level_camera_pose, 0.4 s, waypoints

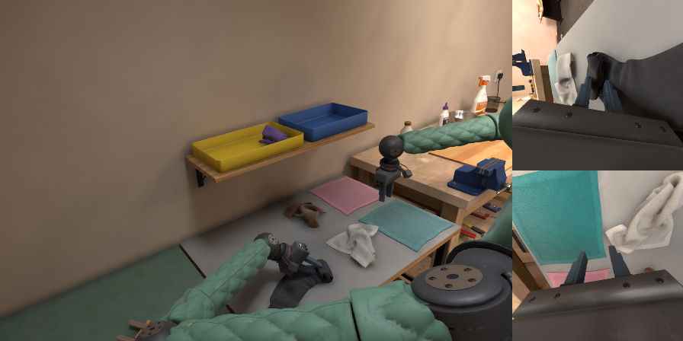R 466 694 1145, 0 100 0, -76 0 -65, 40. L 154 822 902, 80 59 10, -58 81 -7, 22. Camera 856, -3 43 90, 100 6 0
R616674536500600500424500435040 L539705475580559510442581493022

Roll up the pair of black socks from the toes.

R616674536500600500424500435041 L537704475580559510442581493022
